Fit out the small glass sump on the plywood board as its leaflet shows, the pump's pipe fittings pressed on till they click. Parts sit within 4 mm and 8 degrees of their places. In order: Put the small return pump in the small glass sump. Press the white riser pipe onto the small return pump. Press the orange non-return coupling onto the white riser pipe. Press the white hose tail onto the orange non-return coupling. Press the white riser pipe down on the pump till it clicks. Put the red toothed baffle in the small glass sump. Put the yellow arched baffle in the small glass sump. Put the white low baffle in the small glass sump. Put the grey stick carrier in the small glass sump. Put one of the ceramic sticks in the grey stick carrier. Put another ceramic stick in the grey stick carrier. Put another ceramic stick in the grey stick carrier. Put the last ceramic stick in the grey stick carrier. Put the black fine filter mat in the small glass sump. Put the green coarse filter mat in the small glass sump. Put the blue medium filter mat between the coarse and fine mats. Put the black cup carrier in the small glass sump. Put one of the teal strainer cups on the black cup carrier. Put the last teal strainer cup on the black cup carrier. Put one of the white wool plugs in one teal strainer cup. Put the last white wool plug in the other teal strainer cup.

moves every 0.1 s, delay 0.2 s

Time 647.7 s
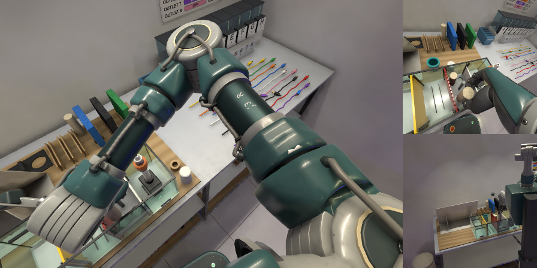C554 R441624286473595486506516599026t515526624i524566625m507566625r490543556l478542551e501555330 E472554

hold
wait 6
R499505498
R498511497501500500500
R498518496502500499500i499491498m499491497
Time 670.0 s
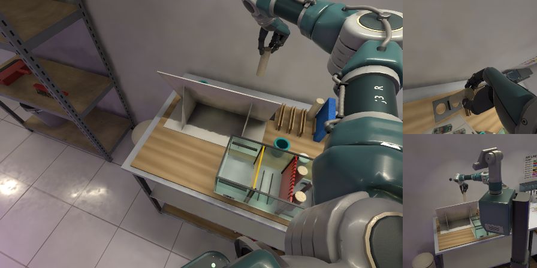C555 R564605418501600500589499545025t514525624i524564626m506565625r490543556l478542551e576549328 E472554

B455460466
B456461468
B461466472
B469473477
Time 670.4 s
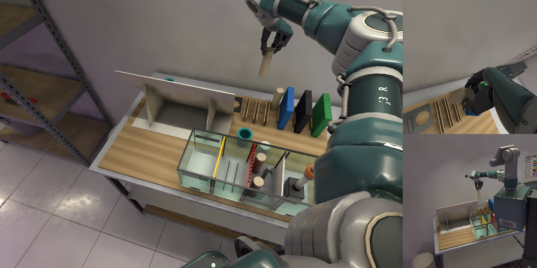C554 R563604418500600500590500545025t514525624i524564626m506565625r490543556l478542551e572549329 E472554

B479481484
B490491492
hold
R498499499500500499500
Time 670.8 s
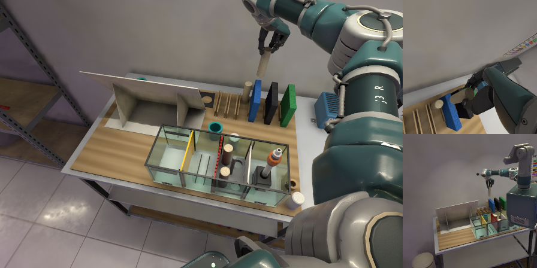C554 R562605419500600500589500545025t514525624i524564626m506565625r490543556l478542551e570549330 E472554

hold
hold
hold
hold
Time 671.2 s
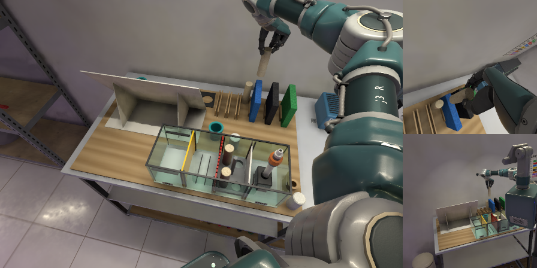C555 R563605418501600500589499545025t514525624i524564626m506565625r490543556l478542551e573549329 E472554

hold
hold
R498499498
hold
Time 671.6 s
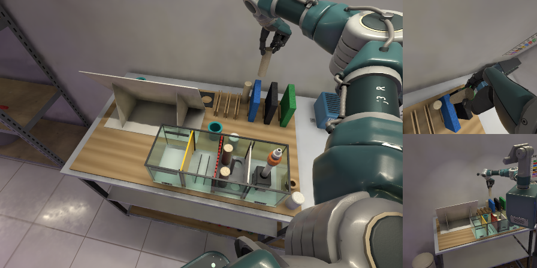C555 R563604418500600500589500545025t514525624i524564626m506565625r490543556l478542551e573549329 E472554

R499499496
R498498490
R495498483500501500500
R492499474500502500500
